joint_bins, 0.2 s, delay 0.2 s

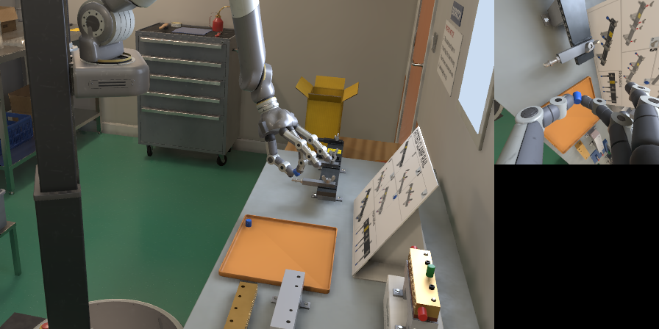R joints 38 47 21 125 68 -43 -21, 536 -254 147, 31 -46 -83, 50 -67 55, 10, tips 0 -16 175, 30 95 176, 0 16 177, -30 94 176. Torso joints 984. Base. Camera -48 -1534 730, 30 87 -38, 95 -31 5

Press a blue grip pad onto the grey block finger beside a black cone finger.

128 135 136 134 118 106 177 0 128 128 128 128 128 128 128 128 128 128 128 128 128 128 128 128
